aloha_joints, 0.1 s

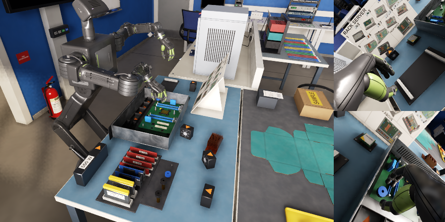R joints 84 5 -99 110 45 -94 107, 402 75 43, 1 -1 -100, 100 1 1, 40, tips 15 19 124, 23 74 125, 6 74 125, -10 40 66, -22 39 60. L joints 90 105 -74 125 95 -65 7, 350 404 192, 0 -1 -100, -96 26 0, 23, tips 15 -28 124, 24 -66 126, 6 -66 125, -10 -40 66, -21 -40 59. Torso joints 418. Base. Camera 787 -1040 745, -23 80 -56, 95 30 3
[1.563, 1.826, -1.296, 2.185, 1.661, -1.141, 0.118, 0.24, 0.015, -0.028, 0.124, 0.024, -0.066, 0.126, 0.006, -0.066, 0.125, -0.010, -0.040, 0.066, -0.021, -0.040, 0.059, 1.458, 0.084, -1.734, 1.912, 0.779, -1.639, 1.859, 0.42, 0.015, 0.019, 0.124, 0.023, 0.074, 0.125, 0.006, 0.074, 0.125, -0.010, 0.040, 0.066, -0.022, 0.039, 0.060, 0.418, 0.000, 0.000, 0.000]

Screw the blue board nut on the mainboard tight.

[1.563, 1.826, -1.296, 2.184, 1.661, -1.141, 0.117, 0.24, 0.015, -0.027, 0.124, 0.024, -0.067, 0.125, 0.007, -0.066, 0.125, -0.010, -0.040, 0.066, -0.021, -0.040, 0.059, 1.459, 0.085, -1.733, 1.903, 0.779, -1.633, 1.852, 0.42, 0.015, 0.019, 0.124, 0.023, 0.074, 0.125, 0.007, 0.075, 0.126, -0.010, 0.040, 0.065, -0.021, 0.039, 0.059, 0.418, 0.000, 0.000, 0.000]
